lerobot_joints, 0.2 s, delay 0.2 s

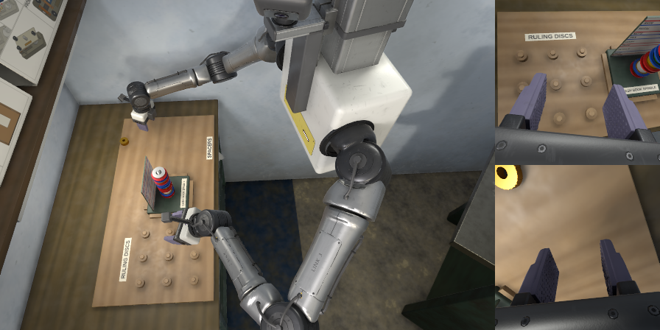R joints 26 35 -20 71 36 -85 -140, 539 -442 948, 7 -5 -100, -58 -82 0, 49. L joints 59 44 -93 118 12 -52 -111, 500 106 1087, 67 -37 -64, -49 -87 0, 66. Torso joints 563. Base. Camera 391 515 2068, -15 -49 -86, -95 30 -1
{"right_j1.pos": 25.5, "right_j2.pos": 35.1, "right_j3.pos": -20.0, "right_j4.pos": 71.5, "right_j5.pos": 36.4, "right_j6.pos": -85.0, "right_j7.pos": -139.9, "right_grip.pos": 53, "left_j1.pos": 59.4, "left_j2.pos": 44.4, "left_j3.pos": -92.9, "left_j4.pos": 118.4, "left_j5.pos": 12.3, "left_j6.pos": -52.0, "left_j7.pos": -111.3, "left_grip.pos": 70, "t1.pos": 562.5, "forward.pos": 0.0, "left.pos": 0.0, "turn_left.pos": 0.0}

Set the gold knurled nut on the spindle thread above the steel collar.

{"right_j1.pos": 31.6, "right_j2.pos": 33.8, "right_j3.pos": -20.0, "right_j4.pos": 52.6, "right_j5.pos": 39.1, "right_j6.pos": -80.2, "right_j7.pos": -147.6, "right_grip.pos": 53, "left_j1.pos": 59.5, "left_j2.pos": 44.5, "left_j3.pos": -92.9, "left_j4.pos": 118.4, "left_j5.pos": 12.3, "left_j6.pos": -52.0, "left_j7.pos": -111.3, "left_grip.pos": 70, "t1.pos": 562.5, "forward.pos": 0.0, "left.pos": 0.1, "turn_left.pos": 0.0}
